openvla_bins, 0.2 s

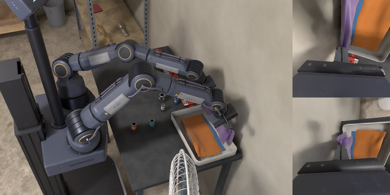R 363 129 1387, 41 54 73, -85 51 9, 2. L 300 2 1518, 40 55 73, -86 51 9, 2. Base. Camera 1225, 0 -71 -70

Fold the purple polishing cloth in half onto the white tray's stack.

130 135 135 129 129 126 0 129 135 135 129 132 125 0 128 128 128
